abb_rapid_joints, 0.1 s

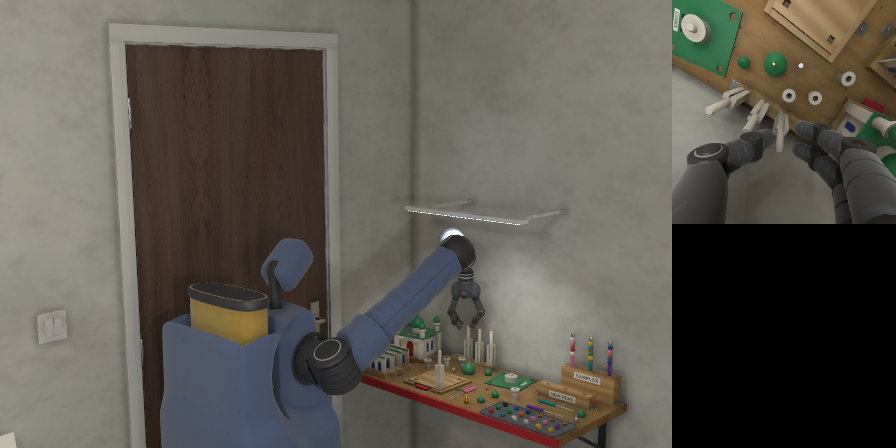R joints 121 10 -122 64 -73 35 26, 980 -46 167, 11 6 -99, -45 89 0, 24, tips 0 -24 176, 15 23 178, -15 23 178. Torso joints 462. Base. Camera -1580 -1869 1049, 71 69 -16, 70 -72 -1
MoveAbsJ [120.8,9.6,-122.2,63.6,-72.9,35.4,26.4], vmax, fine, tool0;
g_MoveTo 24.5;
Set_thumb [0.0,-24.3,176.3];
Set_index [15.2,22.8,177.9];
Set_middle [-15.2,22.7,178.1];
Set_torso [461.7];
Set_base [0.0,0.0,0.0];

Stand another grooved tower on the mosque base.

MoveAbsJ [120.1,7.7,-122.0,60.9,-74.5,33.8,41.5], vmax, fine, tool0;
g_MoveTo 24.6;
Set_thumb [0.0,-23.7,176.2];
Set_index [15.2,22.6,178.0];
Set_middle [-15.2,22.6,178.2];
Set_base [-0.1,0.0,0.0];
